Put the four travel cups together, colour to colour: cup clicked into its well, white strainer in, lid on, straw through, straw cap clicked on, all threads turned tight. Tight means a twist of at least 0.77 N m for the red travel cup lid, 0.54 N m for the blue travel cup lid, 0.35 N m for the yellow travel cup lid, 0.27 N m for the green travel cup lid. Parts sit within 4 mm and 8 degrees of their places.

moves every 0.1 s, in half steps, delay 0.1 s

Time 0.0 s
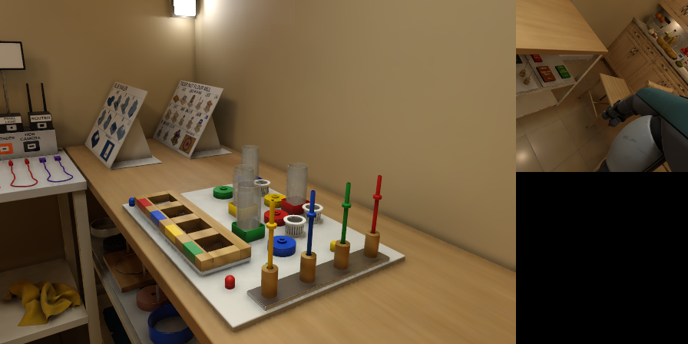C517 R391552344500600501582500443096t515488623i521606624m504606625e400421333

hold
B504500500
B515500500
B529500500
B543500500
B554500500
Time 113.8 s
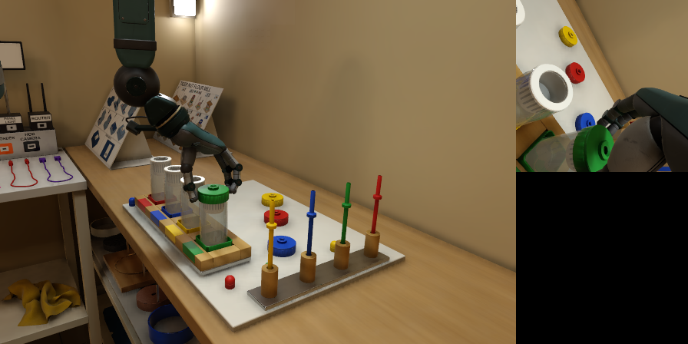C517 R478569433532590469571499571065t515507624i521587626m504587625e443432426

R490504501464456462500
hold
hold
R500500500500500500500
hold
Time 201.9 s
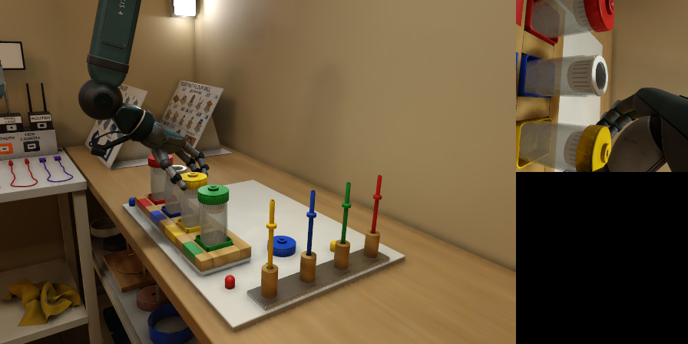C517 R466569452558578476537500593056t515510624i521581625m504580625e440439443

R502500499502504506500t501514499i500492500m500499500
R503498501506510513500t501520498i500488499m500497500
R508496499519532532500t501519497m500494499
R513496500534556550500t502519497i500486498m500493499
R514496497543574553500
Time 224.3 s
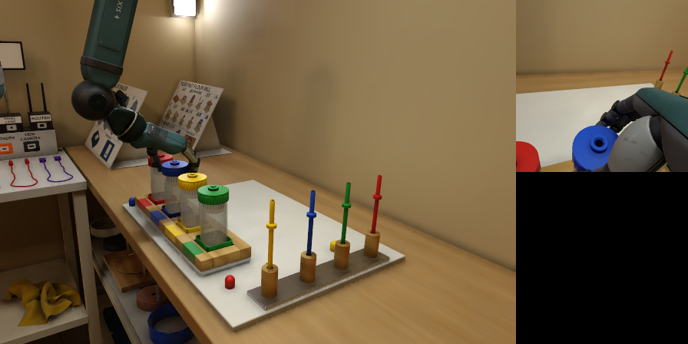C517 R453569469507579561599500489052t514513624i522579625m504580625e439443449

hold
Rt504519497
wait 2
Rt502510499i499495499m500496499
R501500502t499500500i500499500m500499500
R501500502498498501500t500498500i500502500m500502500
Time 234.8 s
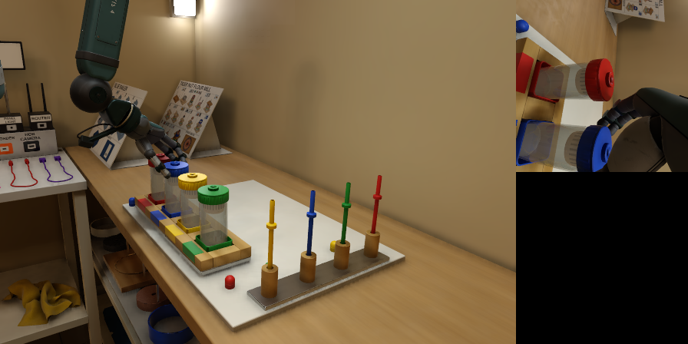C517 R452569470562578490515500599065t515507625i521587626m504587625e430439457

hold
Rt500505500i500496500m500495500
hold
Ri500496500m500495500
R502500499501502502500t500504500i500496500m500495500
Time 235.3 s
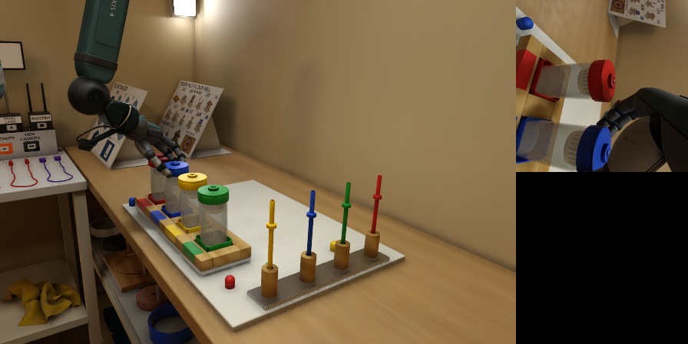C517 R452569470563577491515500599058t515510625i521583626m504583625e430439457

Rt500499500i500495500m499500500
Rm500501500
R500500500501502502500t500505500i500499500m500499500
R500498500502504506500t501513499i500495499m500496499
R502498499504510513500t501520498i500491499m500493499
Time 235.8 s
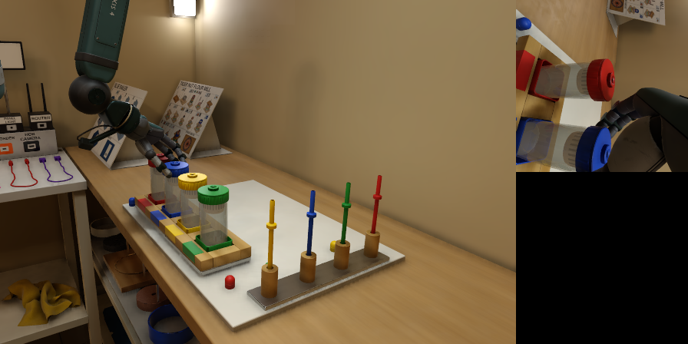C517 R452569470561579490517500599055t515511625i521581626m504582625e430438457

R506496500513534538500t501519497i500489498
R513494502522560560500t501519497i499487498m500492499
R515494501533578565500t503519497
R513496500539586559500
R509498497546590550500
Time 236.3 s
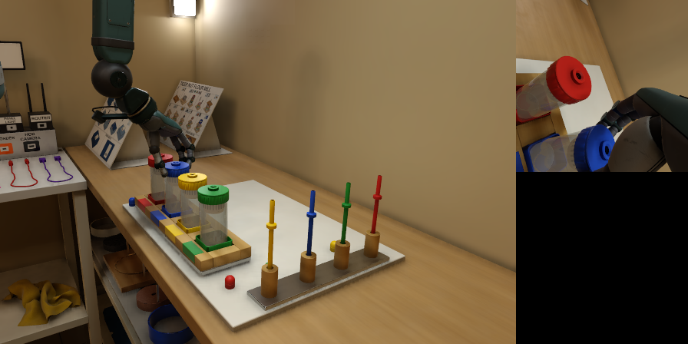C517 R453569470513599490565499576053t513513624i521580625m504580625e428428449

R508500493551592540500
R505502490559590531500
R502504487566588522500
R498506488576582512500
R496508487579570503500
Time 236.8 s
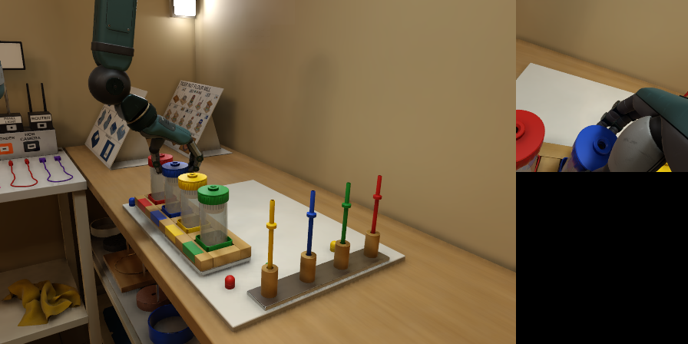C517 R453569470498590543600499506052t514513624i521579625m504580624e435436448

R495506491554542499500
R497502497523516499500
hold
hold
Rt504519498
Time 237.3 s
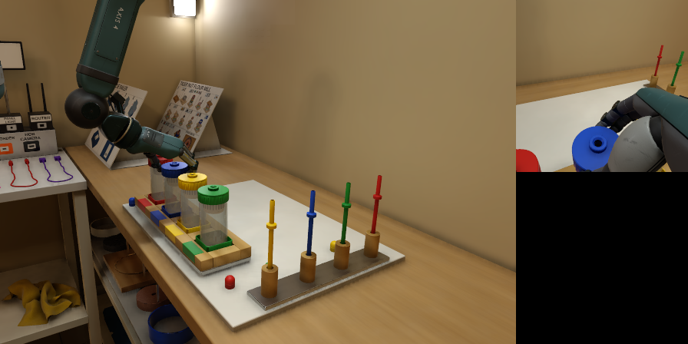C517 R453569469508578563599500488052t514513624i521579625m504580624e440445450

hold
Rt502510499i500494499m500496500
Rt499500500i500501500m500500501
R501500502500500500500t500498500i500502500m500502500
R501500502496498501500t500496500i500504500m500504500
R500498506477482501500t500495500i500506500m500506500
R502496512445456500500t500496500
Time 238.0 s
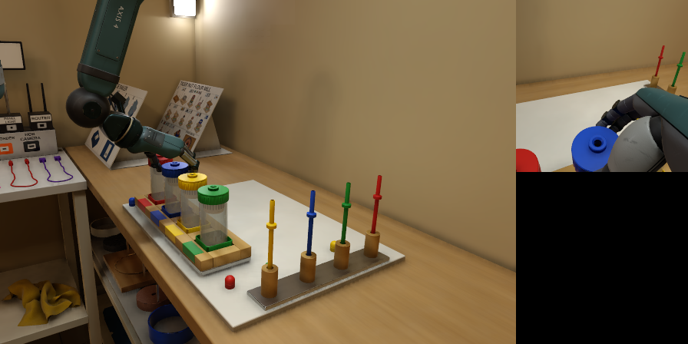C517 R453569469505581558600500492061t514509624i521584625m503584625e439442449

R503494514427430495500t501498500m501502500
R500492513426418487500
R498494511433412476500
R495498510440408467500
R491500510448406458500
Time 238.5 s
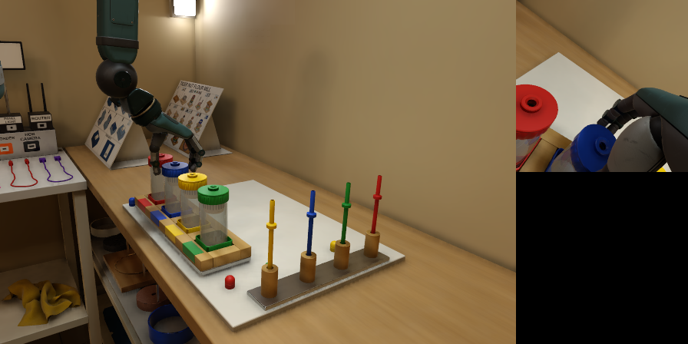C517 R453569470502600500579499561065t515507624i521587625m504587625e429428448

R487502506454408450500
R485504501461414439500
R485508499467420429500
R487506498479440437500
R493504498490470465500
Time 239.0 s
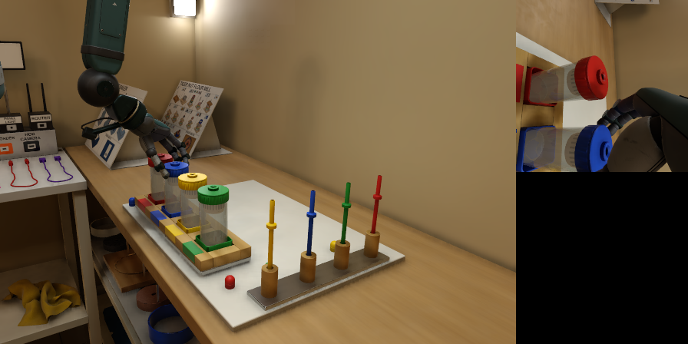C517 R452569470559580489518500598065t515507624i521587625m504587625e430437456

hold
hold
hold
Rt500505500i500495500m500495501
hold
R500500500501500502500t500505500i500495500m500495500
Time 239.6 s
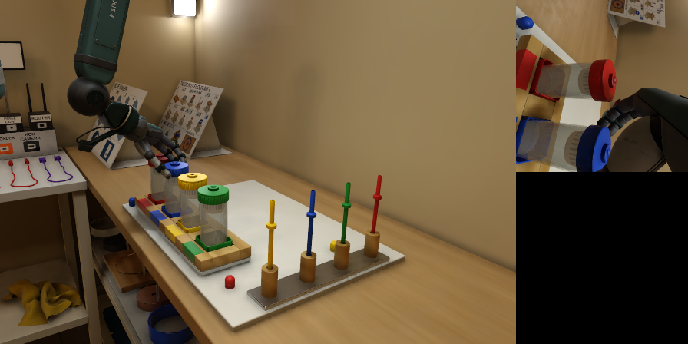C517 R452569470563577491515500599061t515509624i521584625m504584625e431439457

R500500500501502502500t500505500i500495500m500495500
Rt500499500i500499500m500495500
R502498499499502503500t500503500i500498500m500499500
R502498499500504506500t500511499i500494499m500498499
R503498501504512513500t501519498i499490499m500496499
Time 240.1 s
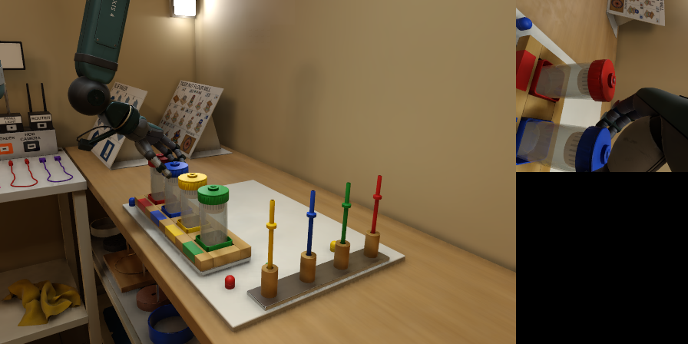C517 R452569470561578490516500599055t515510624i521581625m504580626e430438457

R507498502513534538500t501519498i499489499m500494499
R513494502522560560500t501520498i499487499m500492499
R515494499533578565500t503520497
R512496498539586559500i500487498
R509498497546590550500
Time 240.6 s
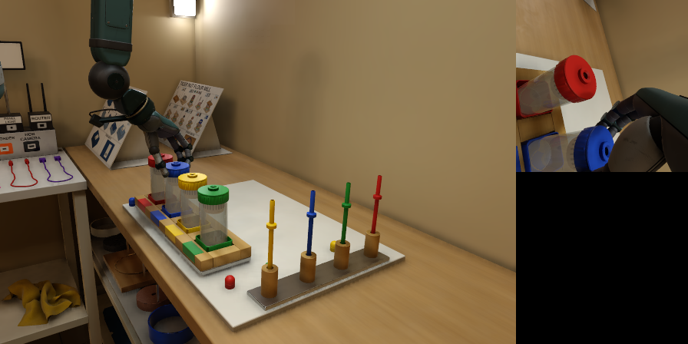C517 R453569470519598488558499581052t513513624i521580626m504580625e428428449

R508500493551592540500
R505502490559590531500
R502504487566588522500
R498508488576582512500
R496508487577570503500
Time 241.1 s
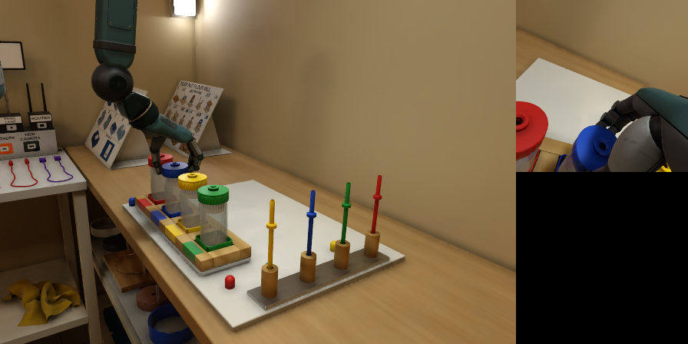C517 R453569470496593537599499513052t514513624i522579626m504580625e435436448

R495506491552542499500
R497502497523518499500t504520497
R500500500506504500500
hold
Rt503515498i499491499m500494499
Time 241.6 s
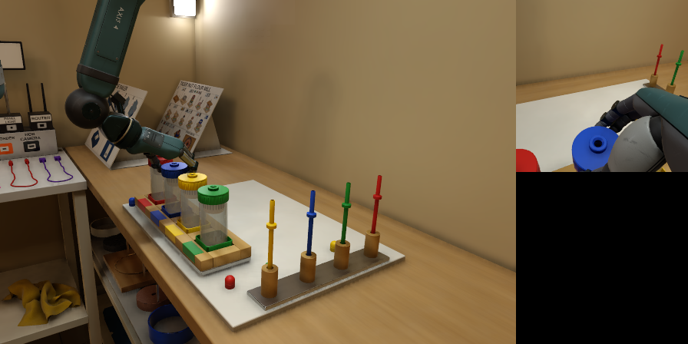C517 R453569469508578563599500487052t514513624i522579626m504580625e440445450

R499500503t501505500i500497500m500498500
Rt500499500i500501500m500501500
R499500503498498501500t500497500i500503500m500503500
R501500504489492499500t500495500i500505500m500505500
R503498509461468498500t500495500i499507500m500506501
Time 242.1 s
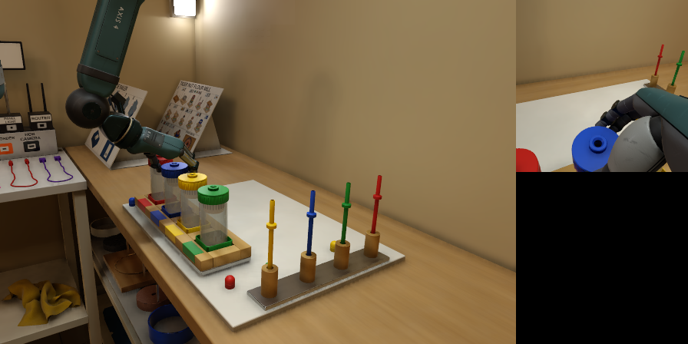C517 R453569469506579560599500489058t514510624i522582626m504583625e439444450

R504494513434442497500t501497500i499505500m500504501
R501492515423424492500m500501500
R498492513429414484500
R495496510438410472500
R492498509445406464500i500499500
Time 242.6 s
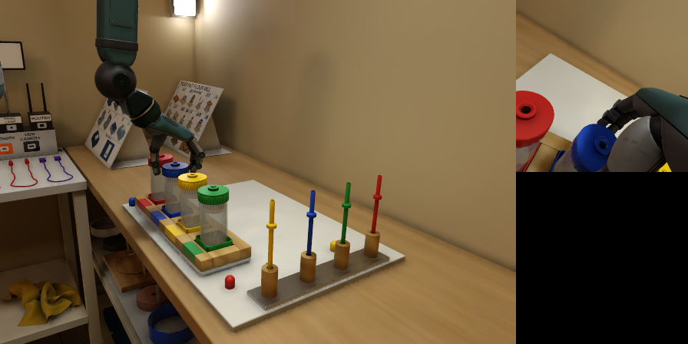C517 R453569470499600504584499554065t515507624i521587626m504586625e430429448

R489502506450408453500
R487504504458410445500
R485506501465416434500
R485508499472426429500
R489506498483456451500
